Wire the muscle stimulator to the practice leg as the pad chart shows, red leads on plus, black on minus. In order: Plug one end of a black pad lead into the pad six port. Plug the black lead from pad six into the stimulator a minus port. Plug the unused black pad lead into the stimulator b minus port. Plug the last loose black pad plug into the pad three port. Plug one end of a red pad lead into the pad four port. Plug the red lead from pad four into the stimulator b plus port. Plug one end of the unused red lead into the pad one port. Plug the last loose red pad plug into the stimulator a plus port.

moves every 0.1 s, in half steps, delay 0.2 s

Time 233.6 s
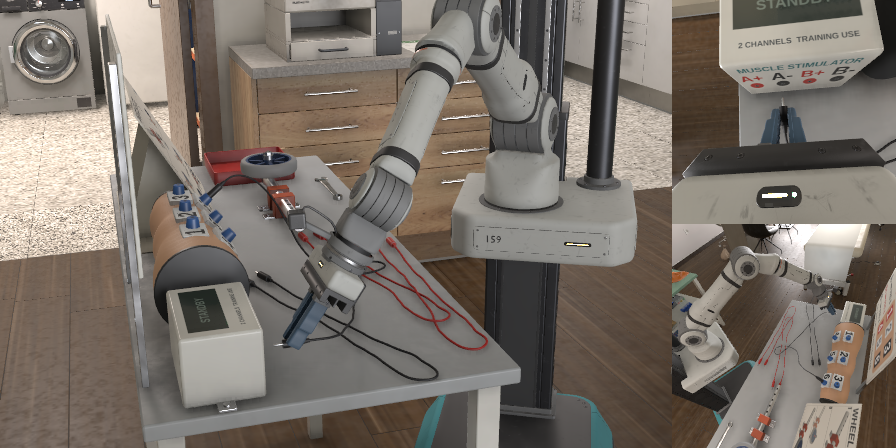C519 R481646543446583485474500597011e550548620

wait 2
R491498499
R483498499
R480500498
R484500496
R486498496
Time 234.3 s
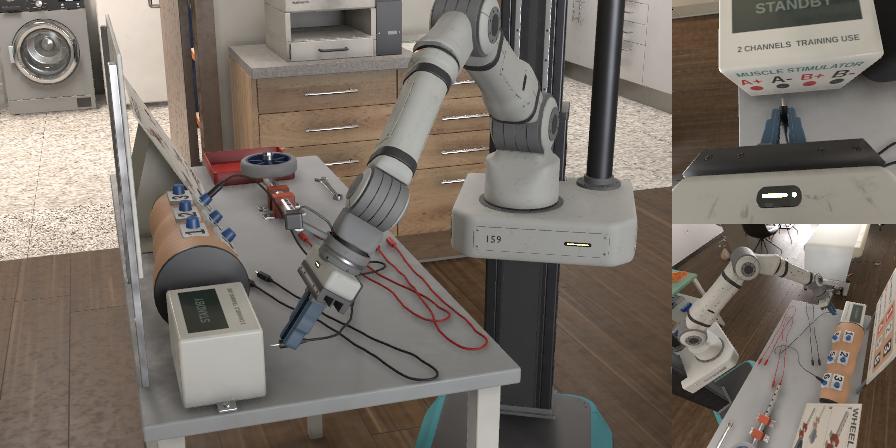C519 R479646542446583485474500597011e549548620

R484500496
R479500494
R475500493
R472498492
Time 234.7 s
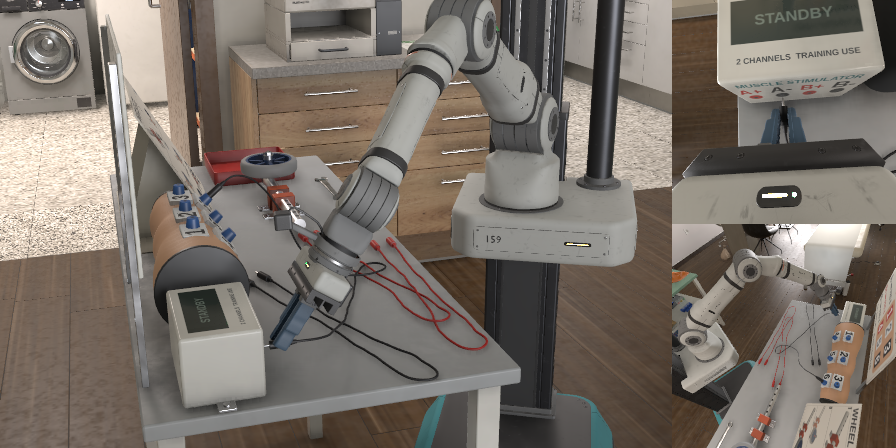C519 R476646542446583485474500597011e548550620

R468498491
R475498493
hold
R484498496
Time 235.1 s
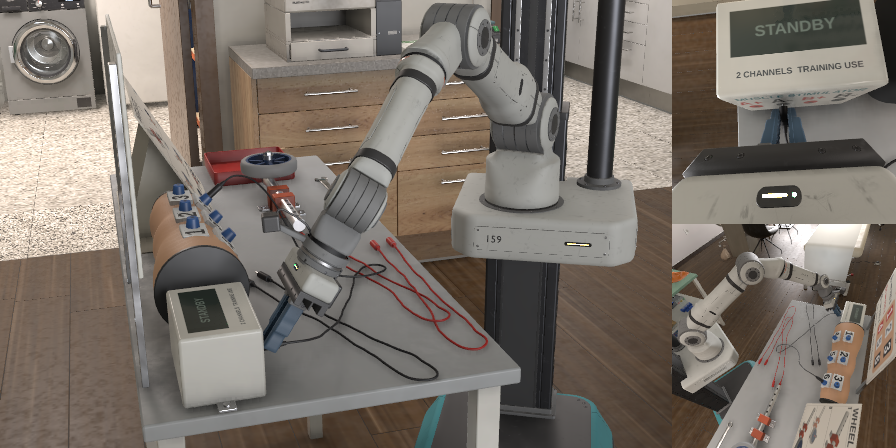C519 R472647541447584486474500597011e545553619

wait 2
R493498498
R502498501
hold
R504498501
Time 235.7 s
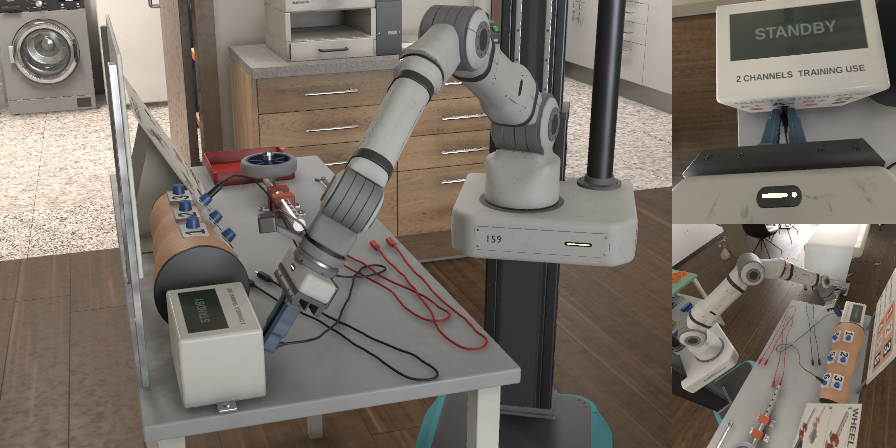C519 R472647541447584486474500597011e545553619

hold
hold
R504498501500500500513
hold
hold
